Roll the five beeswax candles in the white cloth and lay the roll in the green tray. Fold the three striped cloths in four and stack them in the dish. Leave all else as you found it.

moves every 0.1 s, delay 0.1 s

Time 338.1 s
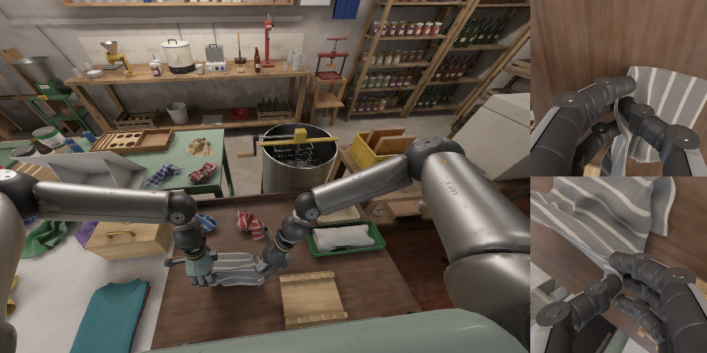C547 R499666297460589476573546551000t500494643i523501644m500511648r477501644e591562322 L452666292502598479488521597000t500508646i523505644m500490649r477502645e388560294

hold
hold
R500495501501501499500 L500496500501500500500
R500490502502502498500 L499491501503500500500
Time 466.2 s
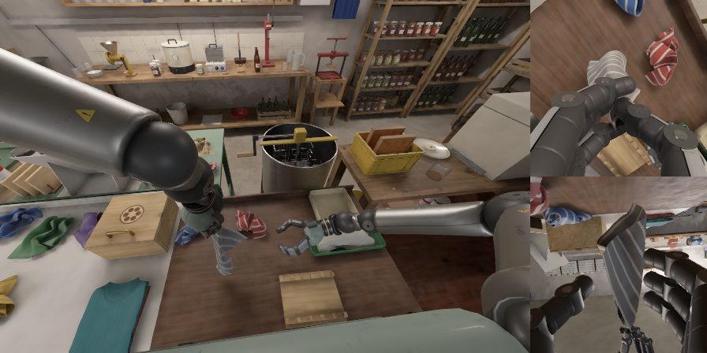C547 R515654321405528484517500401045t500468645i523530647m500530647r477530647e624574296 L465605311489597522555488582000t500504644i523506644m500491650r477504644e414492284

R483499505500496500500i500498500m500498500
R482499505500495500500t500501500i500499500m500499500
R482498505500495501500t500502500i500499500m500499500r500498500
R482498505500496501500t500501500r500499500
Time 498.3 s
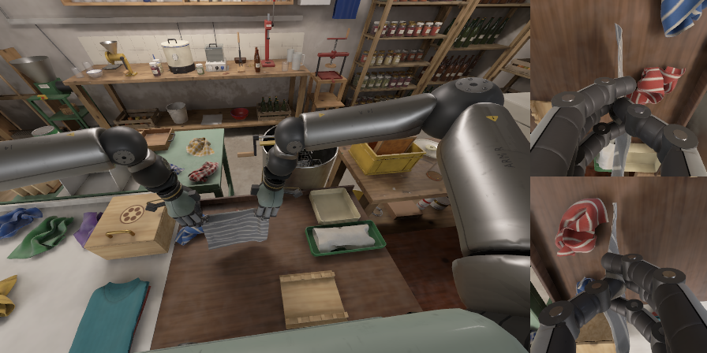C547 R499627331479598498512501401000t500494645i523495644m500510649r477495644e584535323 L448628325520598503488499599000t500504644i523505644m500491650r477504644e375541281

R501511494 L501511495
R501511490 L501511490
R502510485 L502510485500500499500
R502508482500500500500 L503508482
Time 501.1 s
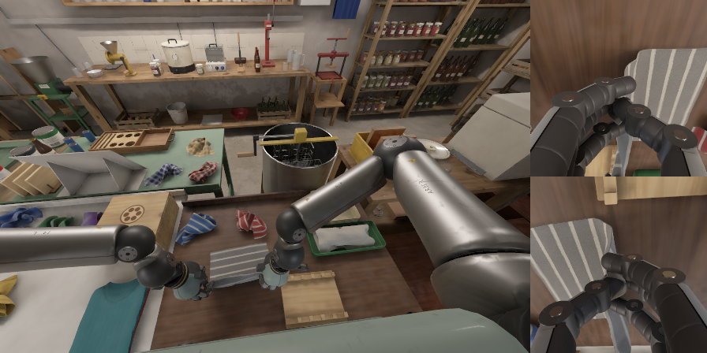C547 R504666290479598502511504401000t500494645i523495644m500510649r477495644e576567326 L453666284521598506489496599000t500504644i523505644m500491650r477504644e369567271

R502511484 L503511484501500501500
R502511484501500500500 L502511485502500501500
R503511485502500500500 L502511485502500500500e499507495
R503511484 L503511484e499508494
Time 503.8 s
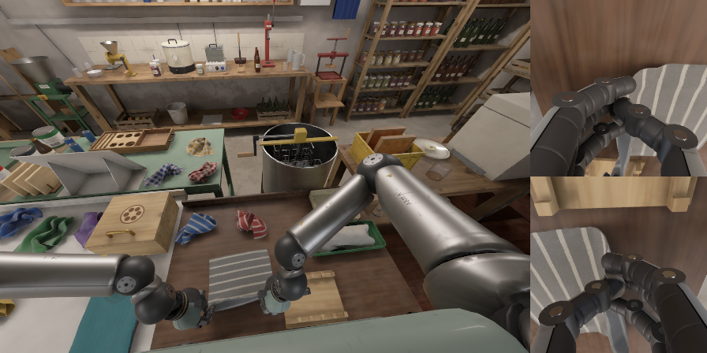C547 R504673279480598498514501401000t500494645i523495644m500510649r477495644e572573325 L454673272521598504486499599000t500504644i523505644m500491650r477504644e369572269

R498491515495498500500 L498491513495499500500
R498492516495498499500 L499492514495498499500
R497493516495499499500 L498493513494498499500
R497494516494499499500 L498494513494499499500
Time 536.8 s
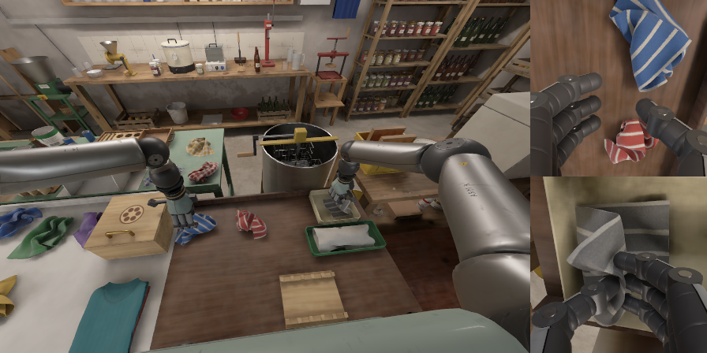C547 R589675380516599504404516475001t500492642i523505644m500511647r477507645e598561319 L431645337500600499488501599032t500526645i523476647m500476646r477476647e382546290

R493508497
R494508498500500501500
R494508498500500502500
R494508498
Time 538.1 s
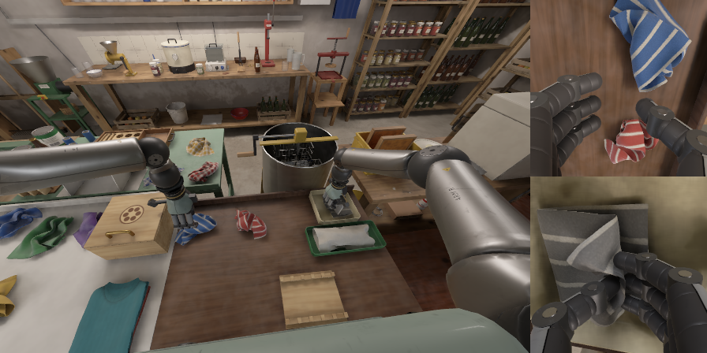C547 R585682380512599503404512475001t500492642i523505644m500511647r477507645e596566319 L431646337500600499488501599032t500526645i523476647m500476646r477476647e382546290

R504501499498500505500
R504501499499500505500
R503501499499500504500
hold
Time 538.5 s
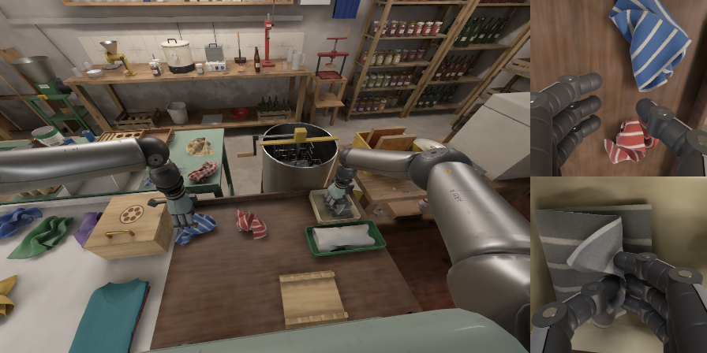C547 R587683380504600501403504474001t500492642i523505644m500511647r477507645e597567319 L431646337500600499488501599032t500526645i523476647m500476646r477476647e382546290

hold
hold
hold
Rt500501500i500503501m500497499r500502501
Rt500494502i500509502m500503500r500507502
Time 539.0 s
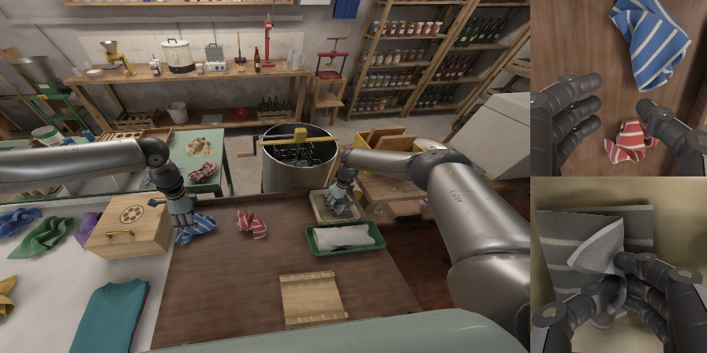C547 R587683380503600501403503474001t500492642i523505644m500511647r477507645e597567319 L431646337500600499488501599032t500526645i523476647m500476646r477476647e382546290

R499499498t500489503i500512503m500506500r500511502
Rt500488503i500511502m500507500
R500499499
Rm500503500
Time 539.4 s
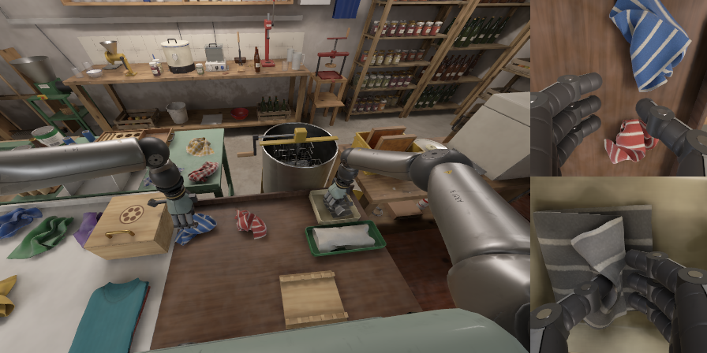C547 R586683380503600500403503474018t500482645i523517647m500517647r477517647e597567319 L431646337500600499488501599032t500526645i523476647m500476646r477476647e382546289

Rt500498500
hold
R499499498500500502500
R498499498499500503500
R498498498499500504500
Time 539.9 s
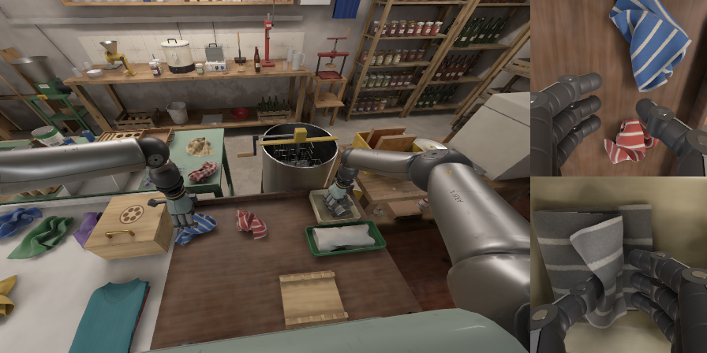C547 R586683379501600500403501474021t500480645i523518647m500518647r477518647e597567318 L431645337500600499488501599032t500526645i523476647m500476646r477476647e382546289

R498498499499500505500
R498499498499500506500
R498499498499500506500
R498498498499500505500
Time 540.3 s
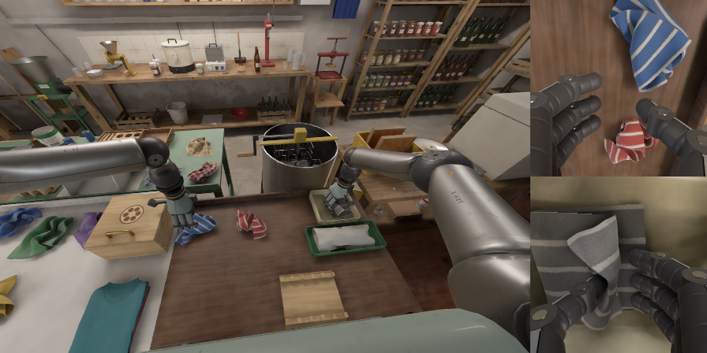C547 R585683379494600498404493474021t500480645i523518647m500518647r477518647e598568318 L431645337500600499488501599032t500526645i523476647m500476646r477476647e382546289

R498498498499500505500
R498499498499500505500
R498499498499500505500
R498499498499500504500
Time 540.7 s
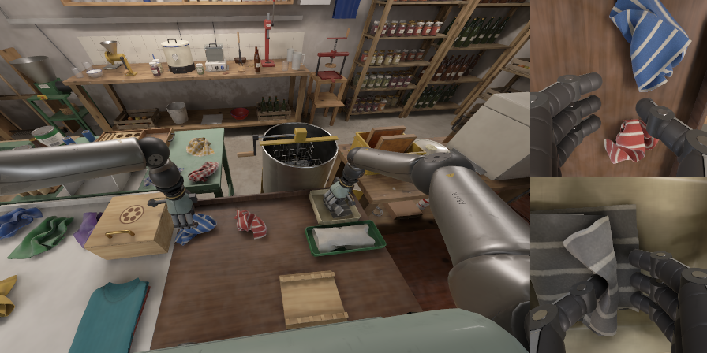C547 R584683379486599497404485474021t500480645i523518647m500518647r477518647e598569317 L431645337500600499488501599032t500526645i523476647m500476646r477476647e382546290

hold
hold
hold
hold
R499499498499500502500
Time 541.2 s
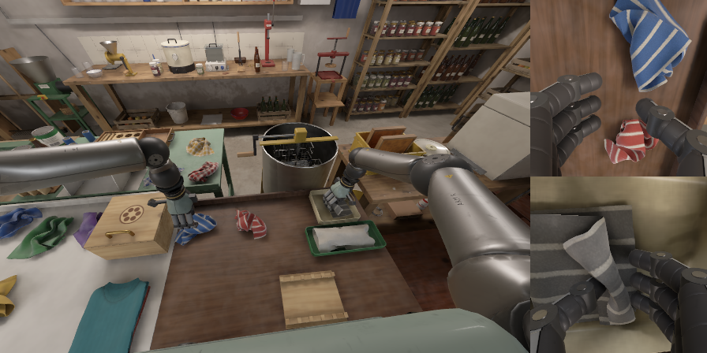C547 R584683379483598496405483474021t500480645i523518647m500518647r477518647e598570317 L431645337500600499488501599032t500526645i523476647m500476646r477476647e382546290

R498498498499500504500
R496498498499500506500
R495498497498500507500
R494497497498500508500
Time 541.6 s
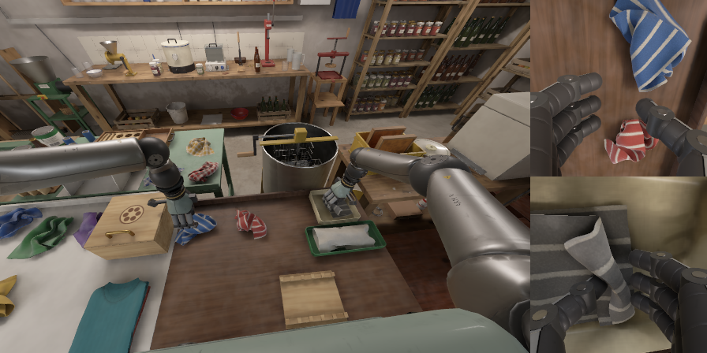C547 R582682379476597494406475475021t500480645i523518647m500518647r477518647e597571317 L431645337500600499488501599032t500526645i523476647m500476646r477476647e382546290

R492497496498500508500
R490498496499500506500
R489499496
R490499495
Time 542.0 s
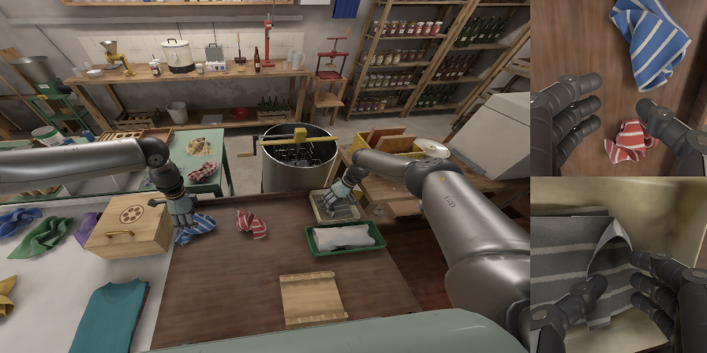C547 R579682378467594492409466476021t500480645i523518647m500518647r477518647e597573317 L431646337500600499488501599032t500526645i523476647m500476646r477476647e382546289

R489498495
R490496496
R491494496
R493492497500501499500
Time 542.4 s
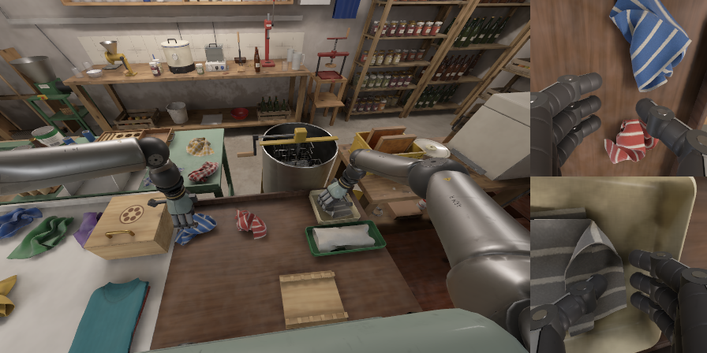C547 R574681377467594492409466475021t500480645i523518647m500518647r477518647e599571317 L431645337500600499488501599032t500526645i523476647m500476646r477476647e382546290

R496490497e501491502
R497489497500500499500
R497488498
R497489497500500498500
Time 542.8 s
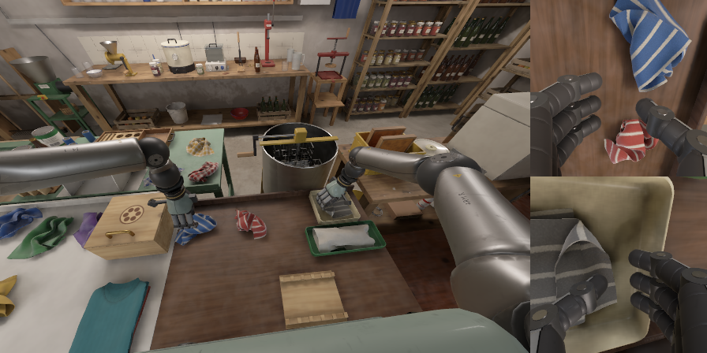C547 R572677376468595492409467476021t500480645i523518647m500518647r477518647e601567316 L431646337500600499488501599032t500526645i523476647m500476646r477476647e382547290

R496488498501500498500
R496488498501500498500
R496488498500500498500
R496489498500500498500
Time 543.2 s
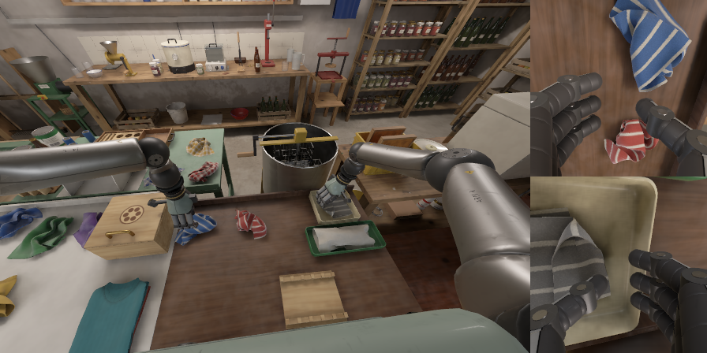C547 R571672376471596493408470476021t500480645i523518647m500518647r477518647e603563316 L431646337500600499488501599032t500526645i523476647m500476646r477476647e382546290

R496489497501500498500
R496489497501500497500
R496489497500500497500
R496489498500500498500
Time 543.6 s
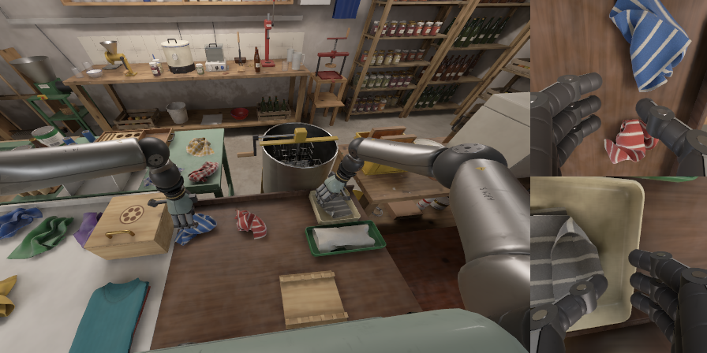C547 R569668375475597494407474475021t500480645i523518647m500518647r477518647e604560316 L431646337500600499488501599032t500526645i523476647m500476646r477476647e382546290

R496488498501500498500
R496489498501500498500
R496489498501500498500
R496488498500500497500
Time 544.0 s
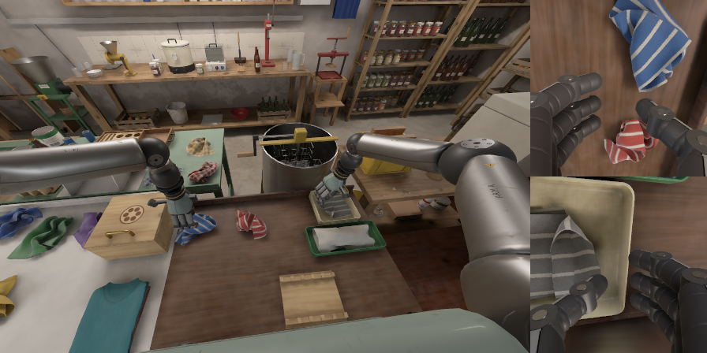C547 R568664375478597495406477475021t500480645i523518647m500518647r477518647e606557315 L431646337500600499488501599032t500526645i523476647m500476646r477476647e382546290

R496488498500500497500
R496490498
R497492498501500498500
R497493498
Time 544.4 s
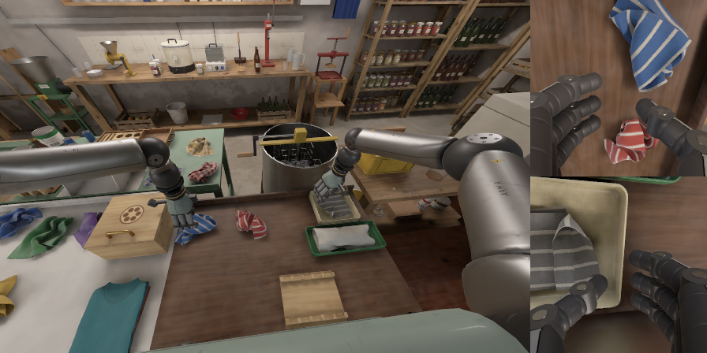C547 R567659375482598495405481475021t500480645i523518647m500518647r477518647e606555315 L431646337500600499488501599032t500526645i523476647m500476646r477476647e382546290

R498495498
hold
hold
R503500498500500501500t500499500i500501500m500501500r500501500
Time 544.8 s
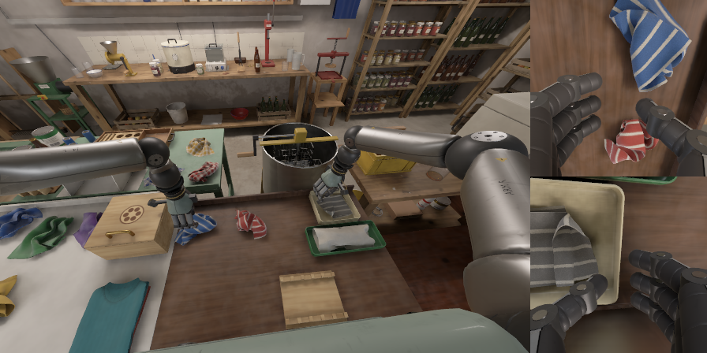C547 R566658374483598496405482475021t500480645i523518647m500518647r477518647e606554315 L431646337500600499488501599032t500526645i523476647m500476646r477476647e382546290

R507502498499500502500t500495500i500505500m500504500r500505500
R511505497499501504500t500492500i500508500m500508500r500508500
R514507496499501505500t500489500i500511500m500511500r500511500
R518508496499502507500t500488500i500511500m500512500r500512500
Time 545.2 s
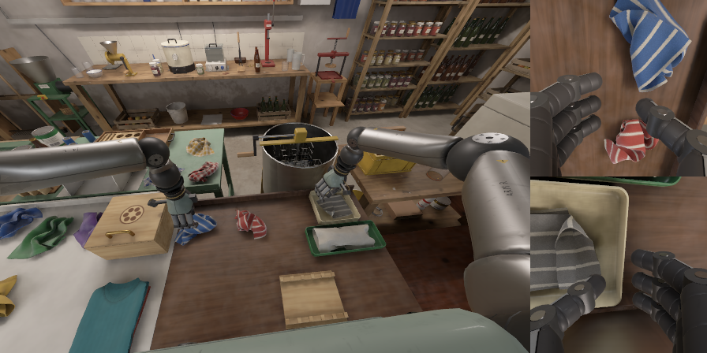C547 R569660374478597495406478476030t500476645i523523647m500523647r477523647e609556313 L431646337500600499488501599032t500526645i523476647m500476646r477476647e382546290

R520509495498502508500
R521510495498501508500
R520509496498501507500
R518508496498502506500
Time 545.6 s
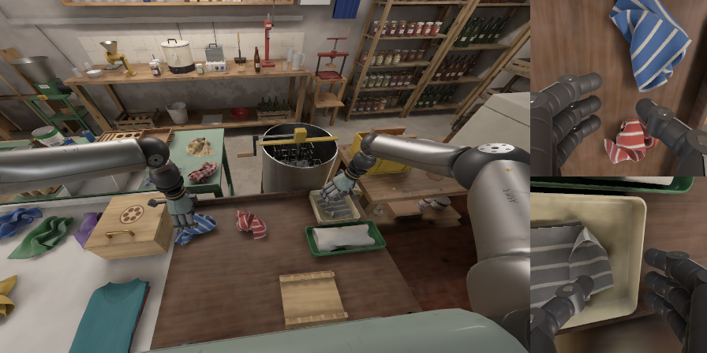C547 R578664373467594492408466479049t500466645i523532647m500533647r477533647e611560311 L431646337500600499488501599032t500526645i523476647m500476646r477476647e382546290

R515507496499502506500
R511505496500501505500
R508502497500500503500
hold
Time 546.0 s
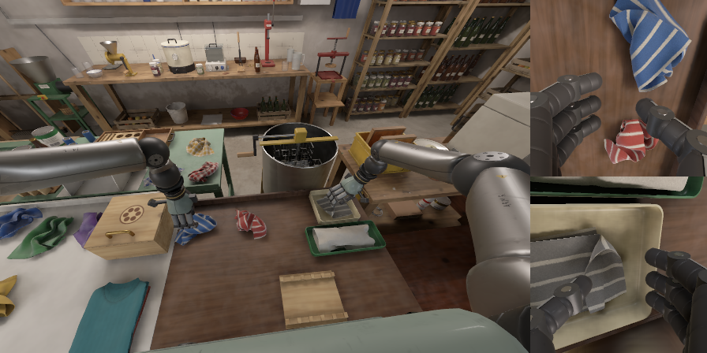C547 R584667372459591492411458481050t500466645i523533647m500533647r477533647e612563310 L431646337500600499488501599032t500526645i523476647m500476646r477476647e382546290

hold
R499499499
hold
hold
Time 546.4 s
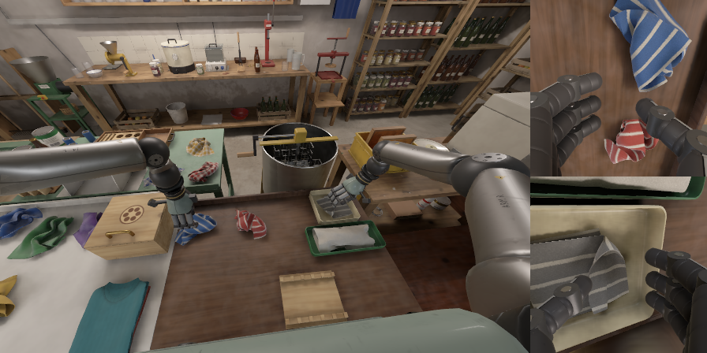C547 R585667372459591491411458481050t500466645i523533647m500533647r477533647e612563310 L431646337500600499488501599032t500526645i523476647m500476646r477476647e382546290

R499501498
R499502498
R499504498
R499505499
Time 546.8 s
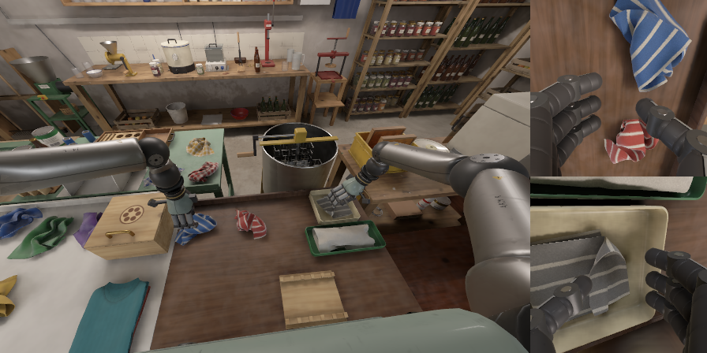C547 R585669372459591491411458481050t500466645i523533647m500533647r477533647e611564310 L431646337500600499488501599032t500526645i523476647m500476646r477476647e382546290

R499507499
R499508498
R499509498
R499508499
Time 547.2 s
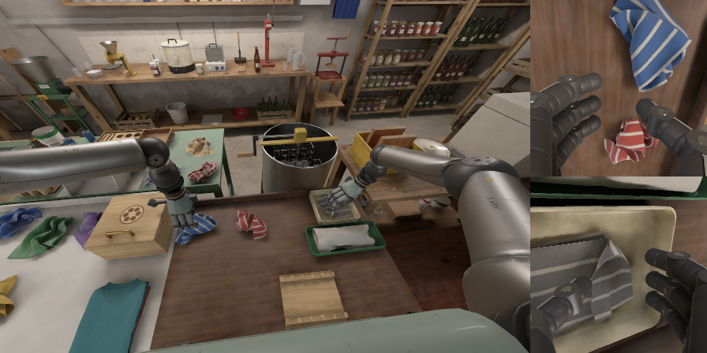C547 R584673372459591491411458481050t500466645i523533647m500533647r477533647e610567311 L431646337500600499488501599032t500526645i523476647m500476646r477476647e382546290

R499508499
R498509498
R498508498
R497507499
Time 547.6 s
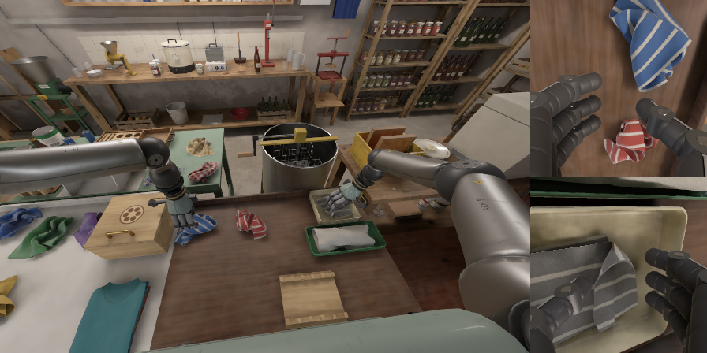C547 R584677372459591491411458481050t500466645i523533647m500533647r477533647e608569312 L431646337500600499488501599032t500526645i523476647m500476646r477476647e382546290

R494505499
R491502500
R490500501
R490499500
